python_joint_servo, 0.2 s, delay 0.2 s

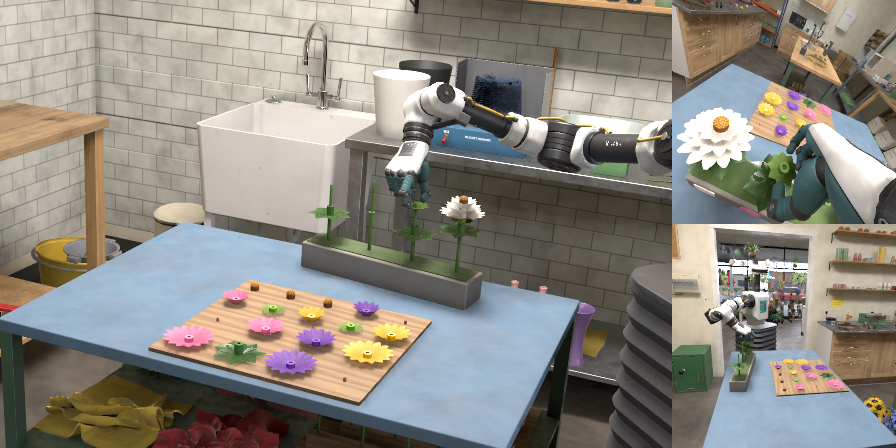R joints 23 73 84 104 -89 -35, 415 -503 1083, -13 17 -98, 78 63 1, 28, tips 17 17 107, 16 76 108, 7 44 64, -10 42 58, -21 41 52. Torso joints 391. Base. Camera 1263 1306 1702, -33 -89 -32, -94 33 6
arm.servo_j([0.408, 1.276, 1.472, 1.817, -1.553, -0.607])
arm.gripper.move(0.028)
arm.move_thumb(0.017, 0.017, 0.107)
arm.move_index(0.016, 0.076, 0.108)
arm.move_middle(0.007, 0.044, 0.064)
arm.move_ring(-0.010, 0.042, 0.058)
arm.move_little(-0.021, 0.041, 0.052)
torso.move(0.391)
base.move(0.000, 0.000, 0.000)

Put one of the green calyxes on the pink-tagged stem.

arm.servo_j([0.332, 1.256, 1.461, 1.807, -1.490, -0.657])
arm.gripper.move(0.013)
arm.move_thumb(0.016, 0.021, 0.107)
arm.move_index(0.017, 0.070, 0.107)
arm.move_middle(0.007, 0.045, 0.064)
arm.move_ring(-0.010, 0.042, 0.057)
